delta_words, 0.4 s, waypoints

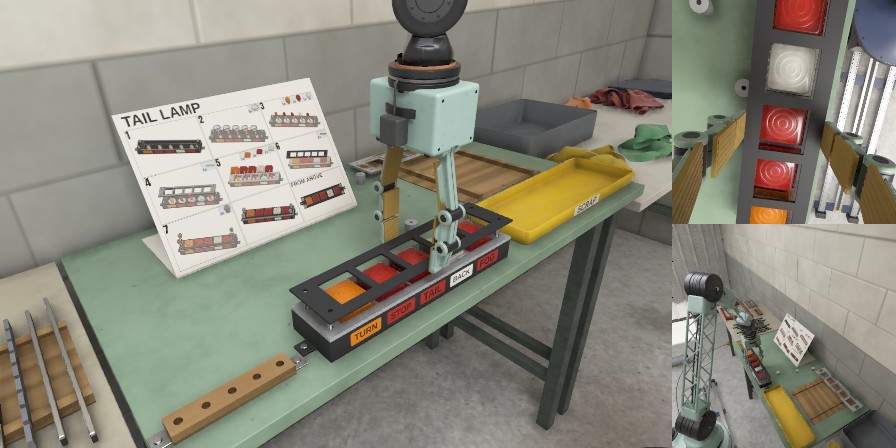R 100 356 607, -2 100 3, 62 3 -78, 91. Base. Camera 444, -2 46 89, 100 5 0

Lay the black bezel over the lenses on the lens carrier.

R right 1 down 10 away 2 cw 1 close 8 B500500500
